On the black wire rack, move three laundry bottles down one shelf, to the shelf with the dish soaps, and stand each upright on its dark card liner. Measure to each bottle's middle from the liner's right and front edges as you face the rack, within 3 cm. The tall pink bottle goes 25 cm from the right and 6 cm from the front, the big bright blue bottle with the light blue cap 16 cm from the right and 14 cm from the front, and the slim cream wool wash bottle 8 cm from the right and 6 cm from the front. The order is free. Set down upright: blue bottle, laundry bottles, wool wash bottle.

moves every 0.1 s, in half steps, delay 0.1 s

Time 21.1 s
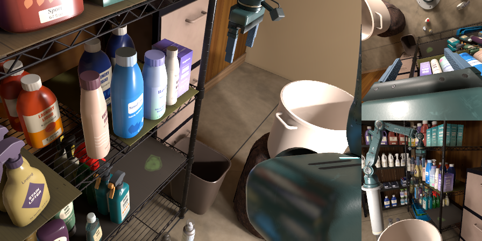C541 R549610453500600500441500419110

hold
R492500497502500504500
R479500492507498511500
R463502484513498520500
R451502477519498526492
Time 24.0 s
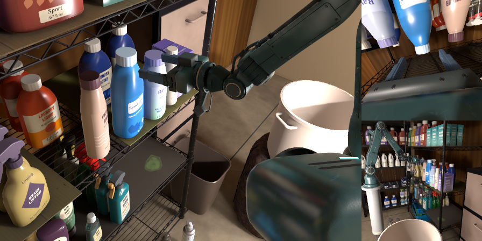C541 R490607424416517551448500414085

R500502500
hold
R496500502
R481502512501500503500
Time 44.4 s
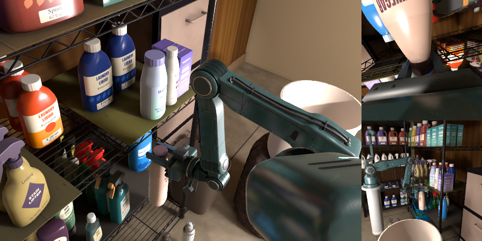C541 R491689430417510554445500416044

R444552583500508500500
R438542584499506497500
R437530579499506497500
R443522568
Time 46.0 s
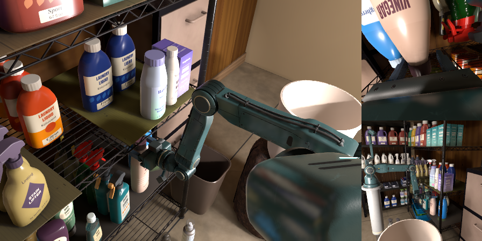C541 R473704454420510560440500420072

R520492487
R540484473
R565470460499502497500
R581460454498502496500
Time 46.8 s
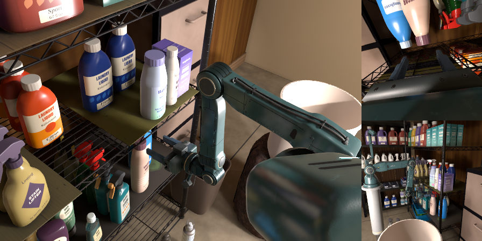C541 R498691441423515562437500422072

R566412496498510499500
R550400510500510500487
R533392523500508500500
R525388527500508500487
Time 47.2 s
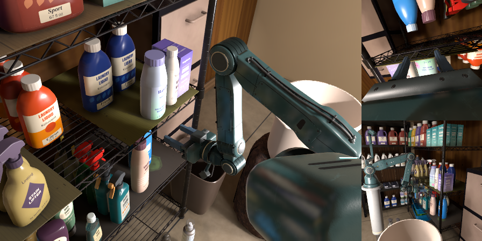C541 R509673441427516566433500426059

R519388530500508500500
R518388532500508500496
R514390535500508500500
R513388536500508500500
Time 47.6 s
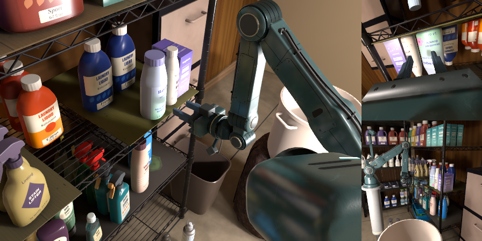C541 R513651448431517570429500430047

R510390537500508500500
R510392537500508500500
R507404535498506499500
R504418531498504499500
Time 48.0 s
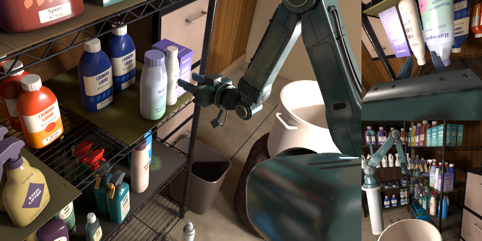C541 R514630454434517573425500433047

R503446521500504500500
R501472510
R500490504
hold
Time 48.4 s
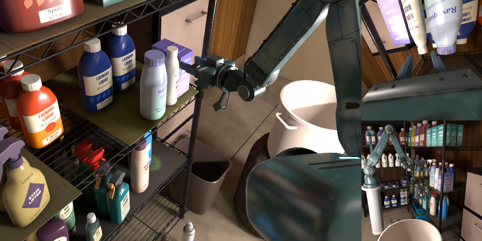C541 R515622457436517574424500435047

hold
R500500500
hold
R493500507
R479502522
R462504542
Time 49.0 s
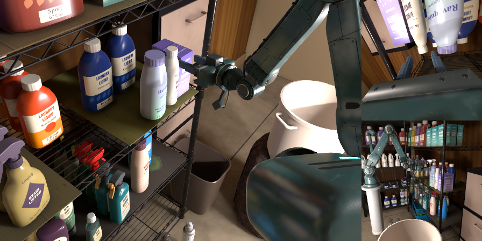C541 R513622459436517575424500435047

R445506562
R440506566
R446506561
R456506548
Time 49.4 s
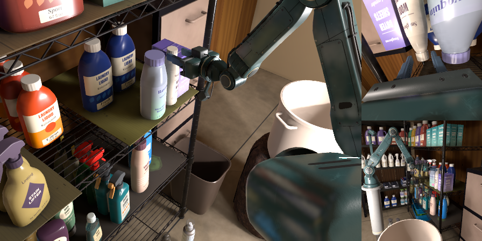C541 R501623473436517575424500435047

R467504538
R478502524
R491502511
hold
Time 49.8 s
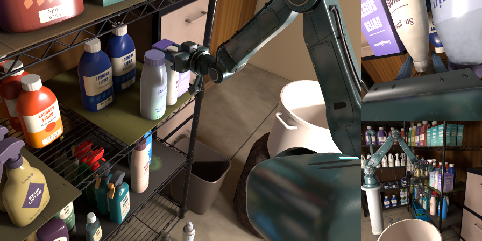C541 R498624477436517575424500435047

hold
R500500500500500500460
R500498500500500500460
R500498500500500500460
hold
R500500500500500500460
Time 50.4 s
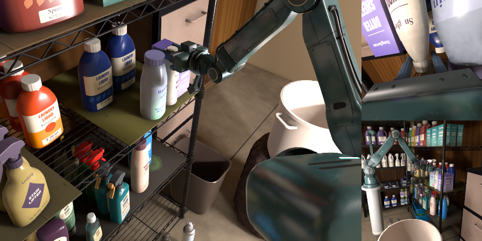C541 R498624477436517575424500435033

R500502500500500500490
R500496500500500500490
R500488500500500500490
R500478500
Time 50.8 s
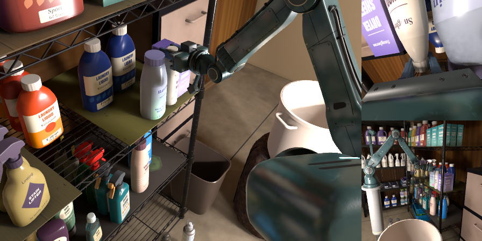C541 R498624477436518574424500435032

R500470500
R500476500
R500484500
R500494500
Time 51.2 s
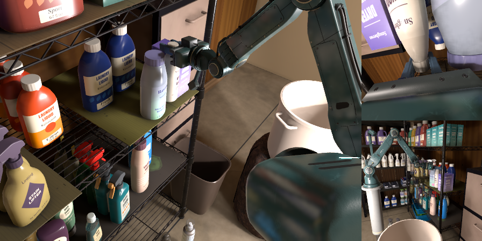C541 R498619477436517575424500435032

hold
hold
hold
hold
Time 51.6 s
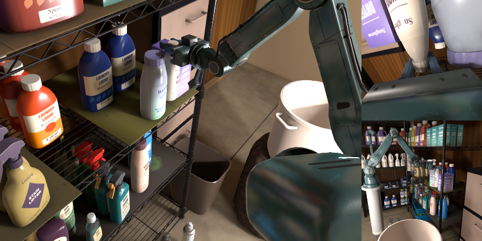C541 R498619477436517575424500435032

R519496488
R539492475500502500500
R569490458498504499500
R585494449498506499500
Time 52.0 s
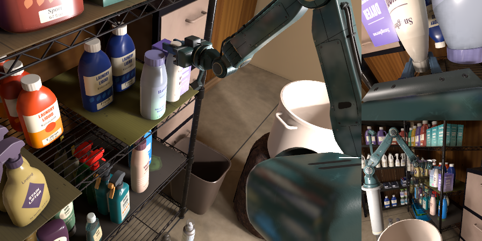C541 R502618474436517575424500435032

R586510452498508499500
R571532462498508499500
R552562476500506500500
R539590487502504501500
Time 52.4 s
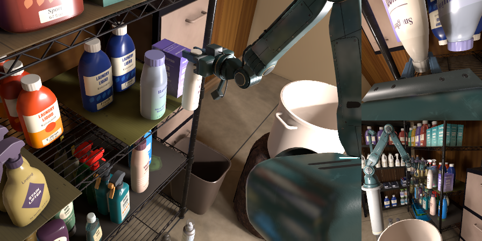C541 R518622465440519578421500439032

R525608497502504501500
R518616502
R512618503500502500500
R511620505500502500500
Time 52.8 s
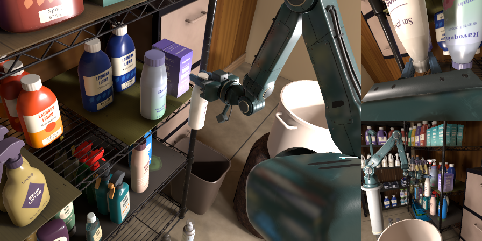C541 R523643464442517579419500441032

R508618505500502500500
R506618509
R505618510500502500500
R499618513
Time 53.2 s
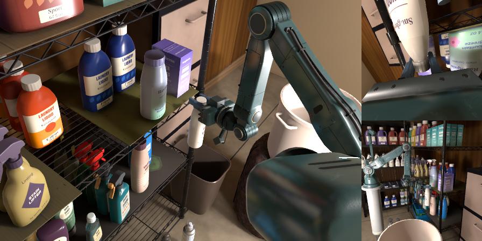C541 R524667465443517580419500442032

R489614521
R474608531498500499500
R456594544498498499500
R441584553
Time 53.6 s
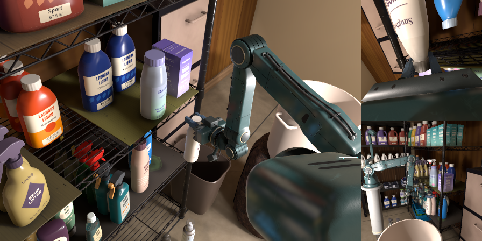C541 R521689470443517580418500442032

R431576558500496500500
R428572559
R429566557498496499500
R436558554498496499500
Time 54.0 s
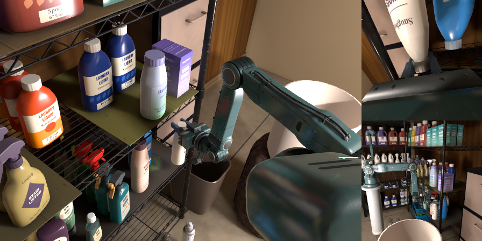C541 R508705482441517579420500440032

R452548539
R472536523
R488528509
R495520504
